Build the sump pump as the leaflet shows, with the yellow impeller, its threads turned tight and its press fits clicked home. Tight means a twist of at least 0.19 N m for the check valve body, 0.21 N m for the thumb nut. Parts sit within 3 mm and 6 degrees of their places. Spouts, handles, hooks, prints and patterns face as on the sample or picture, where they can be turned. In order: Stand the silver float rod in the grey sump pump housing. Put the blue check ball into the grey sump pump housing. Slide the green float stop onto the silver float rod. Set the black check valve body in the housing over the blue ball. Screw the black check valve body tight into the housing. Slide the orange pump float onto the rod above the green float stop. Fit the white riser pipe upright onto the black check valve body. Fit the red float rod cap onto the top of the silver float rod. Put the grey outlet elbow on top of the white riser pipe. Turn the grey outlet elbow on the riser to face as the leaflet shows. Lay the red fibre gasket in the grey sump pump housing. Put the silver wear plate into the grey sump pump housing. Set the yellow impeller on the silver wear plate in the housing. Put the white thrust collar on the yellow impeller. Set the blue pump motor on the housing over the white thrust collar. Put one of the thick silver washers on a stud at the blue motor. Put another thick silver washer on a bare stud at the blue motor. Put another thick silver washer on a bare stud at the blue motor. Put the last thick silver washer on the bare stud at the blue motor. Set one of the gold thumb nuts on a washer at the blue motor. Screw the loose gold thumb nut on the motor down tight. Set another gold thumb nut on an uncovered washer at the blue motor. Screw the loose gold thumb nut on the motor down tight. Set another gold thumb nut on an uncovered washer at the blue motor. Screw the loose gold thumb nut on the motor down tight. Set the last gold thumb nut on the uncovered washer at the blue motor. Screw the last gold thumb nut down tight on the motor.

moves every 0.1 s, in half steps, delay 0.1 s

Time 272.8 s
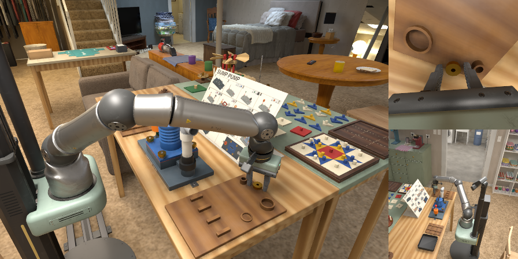C528 R547629405508599513414500551029e453556390

hold
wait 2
R500482510500506500500
R499462526500514502500
R488454554498528504500
R478456575498542504500
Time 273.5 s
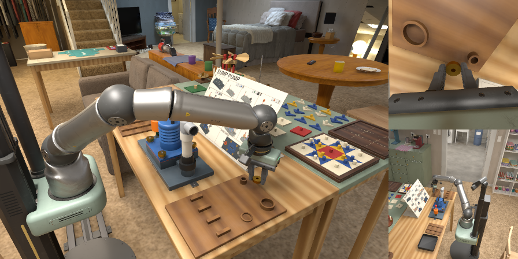C528 R546624409508599513418499558029e453554392

R465460587498550504500
R455468585498556506500
R450474581498558506500
R448474574498560504500
R446478568498560504500e463456547
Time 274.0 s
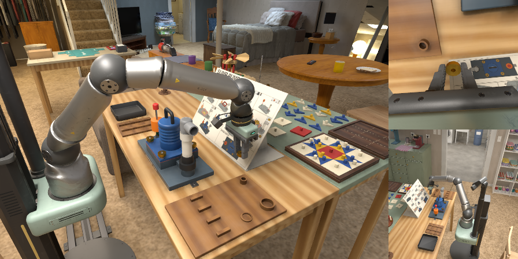C528 R535615432509599506457498590029e445538406

R444480566498560504500e463460545
R444482562496560502500e461462547
R440482562496562500500e457464547
R436484560498562500500
R434486558498560500500
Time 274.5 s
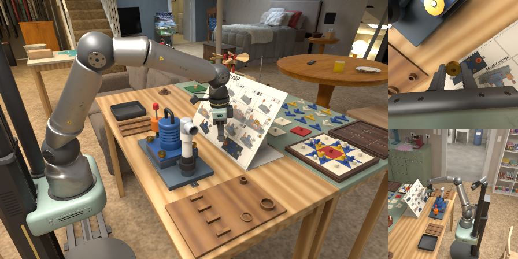C528 R519610450509600498514501599029e434527420

R432486556498560498500
R426486556498560498500
R420488552496560496500
R417492550496558496500
R411494545498554496500
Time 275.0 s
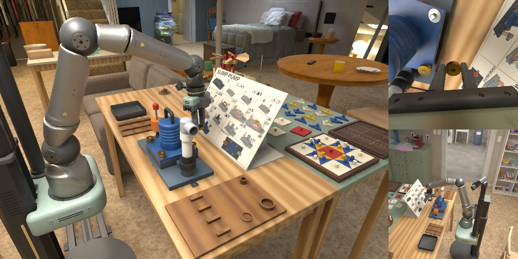C528 R499607465508599490565502576029e419519431

R411498535498548496500
R427508520498536496500
R452516509500522498500
R476512501500510500500
hold
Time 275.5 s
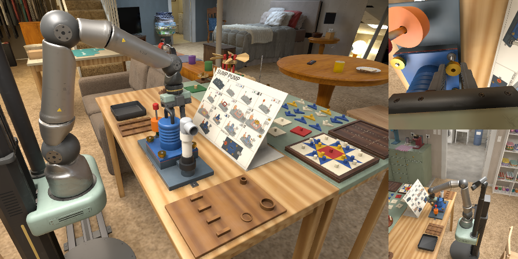C528 R480608472508599486587500550029e406515435

hold
hold
R502512500
R502524502502500500500
R500528502
R500526500
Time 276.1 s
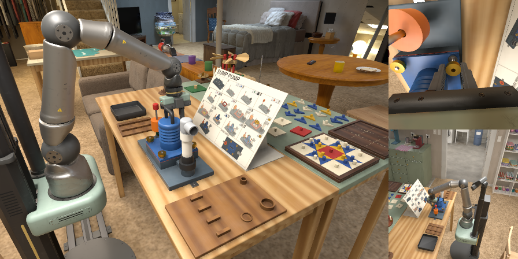C528 R480611472508599487587500550029e406515435

R500516500
hold
hold
R500502500500518500500
R500502500500536500500
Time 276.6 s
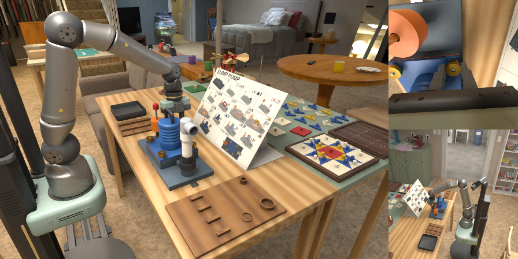C528 R480614472508599487587500550029e408515435

R500502500500548500500
R500502500500554500500
R500502500500550500500
R500502500500540500500
R500502500500522500500
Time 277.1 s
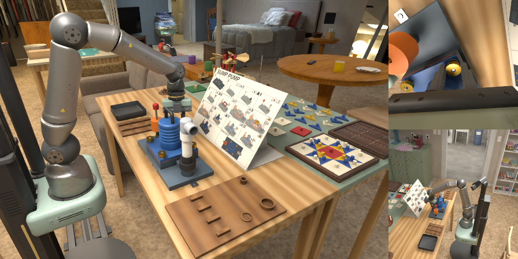C528 R480614472501599485600500510029e411516436

R500502500500508500500
hold
hold
R500502500500500500540
R500502500500500500540
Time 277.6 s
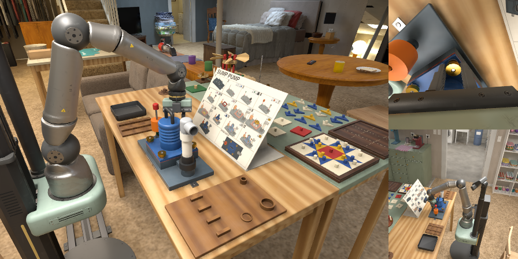C528 R480614472500599485600500499029e412517437

R500500500500500500527
hold
hold
hold
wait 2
R522506499e524508495
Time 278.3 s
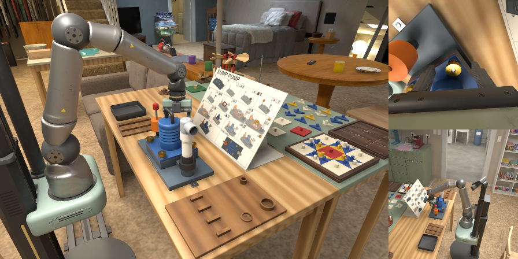C528 R480615472500599485600500499070e412517437

R542510501
R534508515
R515502530
R523500529
R537500519
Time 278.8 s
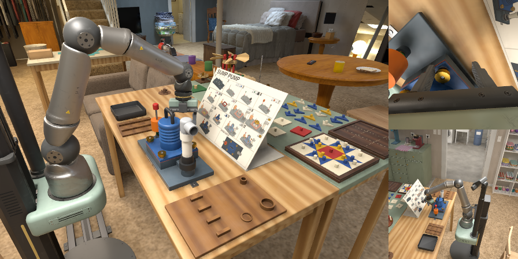C528 R485616476499599485600501499071e419519437

R542500499
R536500485
R525500471
R511500458
R499500456
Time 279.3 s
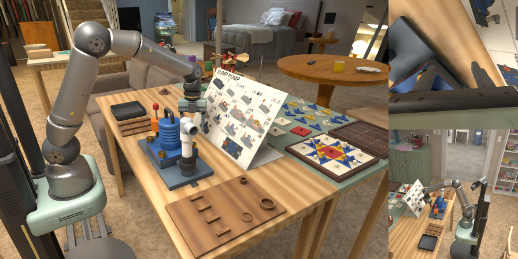C528 R494616474500599485600500498070e425522438

R491500462
R479500471
R464500483
R458500499
R460500515
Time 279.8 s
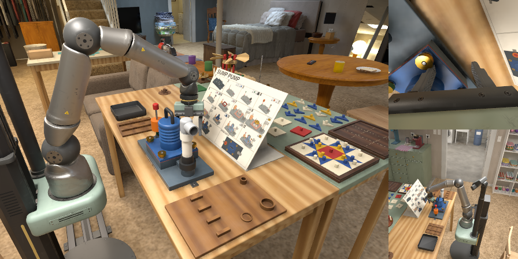C528 R490616465501599484600499499069e419519435

R471500533
R485500550
R502500552
R511500542
R523498531
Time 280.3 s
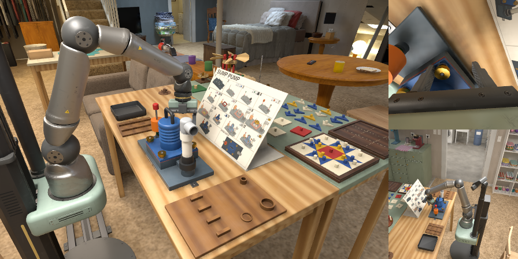C528 R485616474499599484600501500072e417519437

R537500519
R542500499
R536500485e524510493
R525498471
R513500460
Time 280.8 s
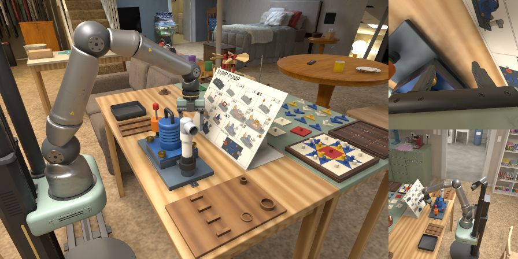C528 R493616476499599485600500498070e424522438

R499500458
R491500462
R477500469
R467500481
R458500499
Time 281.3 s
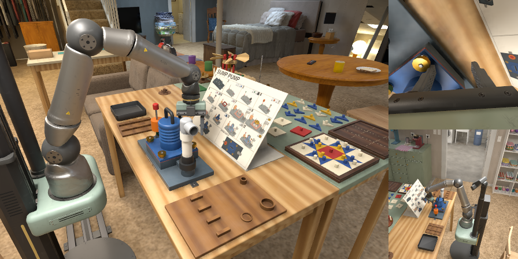C528 R492616466500599485600499499069e421520435

R462500515
R471498533
R485498544
R499498536
hold
